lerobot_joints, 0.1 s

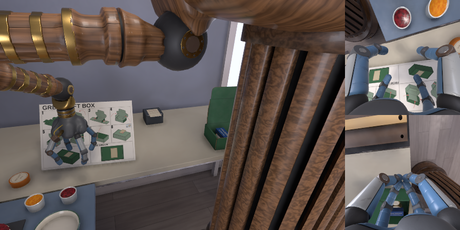R joints 105 85 -113 128 72 -75 -102, 379 -540 142, 0 0 -100, -62 78 0, 6, tips 0 -13 179, 13 0 179, 0 13 179, -13 0 179. L joints 97 93 -120 123 76 -64 -33, 404 548 122, 0 -1 -100, -48 88 -1, 109, tips 0 65 179, 65 0 178, 0 -64 179, -64 0 179. Torso joints 397. Base. Camera -340 411 632, 84 -32 -44, -34 -94 4
{"right_j1.pos": 104.7, "right_j2.pos": 85.1, "right_j3.pos": -112.6, "right_j4.pos": 127.7, "right_j5.pos": 71.8, "right_j6.pos": -75.3, "right_j7.pos": -102.2, "right_grip.pos": 3, "right_thumb_x.pos": 0.0, "right_thumb_y.pos": -12.8, "right_thumb_z.pos": 179.3, "right_index_x.pos": 12.7, "right_index_y.pos": 0.2, "right_index_z.pos": 179.3, "right_middle_x.pos": 0.0, "right_middle_y.pos": 13.0, "right_middle_z.pos": 179.1, "right_ring_x.pos": -12.8, "right_ring_y.pos": 0.0, "right_ring_z.pos": 179.3, "left_j1.pos": 96.9, "left_j2.pos": 92.8, "left_j3.pos": -119.5, "left_j4.pos": 122.8, "left_j5.pos": 76.0, "left_j6.pos": -63.6, "left_j7.pos": -33.2, "left_grip.pos": 56, "left_thumb_x.pos": 0.0, "left_thumb_y.pos": 64.5, "left_thumb_z.pos": 178.7, "left_index_x.pos": 64.8, "left_index_y.pos": -0.1, "left_index_z.pos": 178.4, "left_middle_x.pos": 0.0, "left_middle_y.pos": -64.4, "left_middle_z.pos": 178.9, "left_ring_x.pos": -64.2, "left_ring_y.pos": -0.2, "left_ring_z.pos": 178.7, "t1.pos": 397.3, "forward.pos": 0.0, "left.pos": 0.0, "turn_left.pos": 0.0}

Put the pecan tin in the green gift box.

{"right_j1.pos": 104.7, "right_j2.pos": 85.0, "right_j3.pos": -112.7, "right_j4.pos": 127.6, "right_j5.pos": 71.7, "right_j6.pos": -75.3, "right_j7.pos": -102.2, "right_grip.pos": 2, "right_thumb_x.pos": 0.0, "right_thumb_y.pos": -11.7, "right_thumb_z.pos": 178.8, "right_index_x.pos": 11.6, "right_index_y.pos": 0.8, "right_index_z.pos": 178.7, "right_middle_x.pos": 0.0, "right_middle_y.pos": 11.4, "right_middle_z.pos": 178.3, "right_ring_x.pos": -12.2, "right_ring_y.pos": -0.1, "right_ring_z.pos": 178.9, "left_j1.pos": 97.8, "left_j2.pos": 93.9, "left_j3.pos": -119.5, "left_j4.pos": 116.8, "left_j5.pos": 79.4, "left_j6.pos": -61.8, "left_j7.pos": -47.1, "left_grip.pos": 56, "left_thumb_x.pos": 0.0, "left_thumb_y.pos": 64.5, "left_thumb_z.pos": 178.7, "left_index_x.pos": 65.1, "left_index_y.pos": 0.0, "left_index_z.pos": 178.4, "left_middle_x.pos": 0.5, "left_middle_y.pos": -64.8, "left_middle_z.pos": 179.0, "left_ring_x.pos": -64.6, "left_ring_y.pos": -0.3, "left_ring_z.pos": 178.7, "t1.pos": 397.9, "forward.pos": 0.1, "left.pos": 0.2, "turn_left.pos": 0.0}
